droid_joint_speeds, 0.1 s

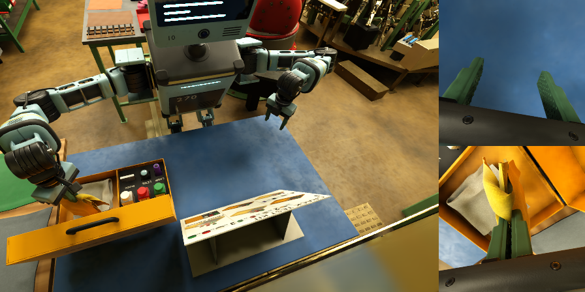R joints 126 74 -82 92 -88 104 -44, 478 -502 159, 1 -1 -100, 88 -48 1, 3. L joints 136 69 -92 135 105 -96 7, 352 282 139, -1 0 -100, 87 49 -1, 67. Torso joints 387. Base. Camera 875 -201 812, -56 24 -80, 33 94 6

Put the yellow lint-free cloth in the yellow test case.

[0.00, 0.07, 0.05, 0.13, 0.00, 0.05, 0.76, 0.95, 0.00, 0.00, 0.00, 0.00, 0.00, 0.00, 0.00, 0.39, 0.000, 0.000, 0.000, 0.00]
